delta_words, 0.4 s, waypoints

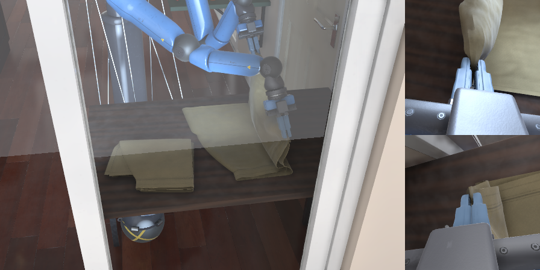R 279 889 1270, 25 86 -44, -97 21 -15, 5. L 207 786 1660, 23 79 -57, -97 17 -16, 9. Base. Camera 1037, 0 58 82, 100 0 0

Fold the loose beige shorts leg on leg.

R left 2 down 5 near 1 tipaway 1 tipright 1 close 5 L left 5 down 8 tipaway 1 close 3 B500500500
